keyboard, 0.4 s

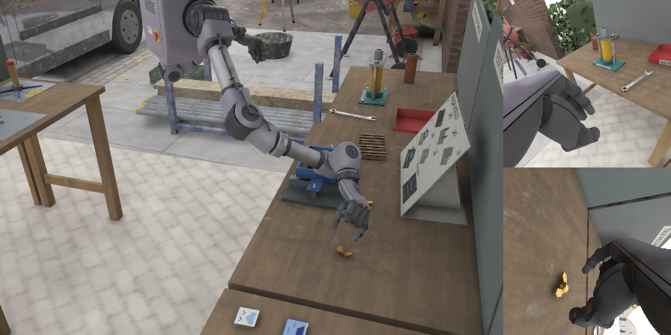R 234 827 1070, -48 73 -48, 60 -13 -79, 37, tips 15 11 124, 24 81 125, 5 44 74, -11 40 66, -27 38 60. L 17 679 2175, 30 93 -23, -71 6 -71, 20, tips 16 -30 124, 22 -65 125, 5 -64 126, -12 -65 122, -32 -65 109. Base. Camera 890, -1 50 87, 100 3 0

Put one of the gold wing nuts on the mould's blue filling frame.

R> d2 f4 s13 e2 j1 x1
